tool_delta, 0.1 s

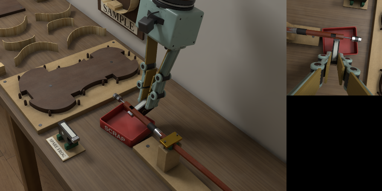R 43 580 695, -15 98 -12, -62 0 79, 16. Camera 657, 3 64 77, 100 -5 0

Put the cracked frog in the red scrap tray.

R502500502500502499498
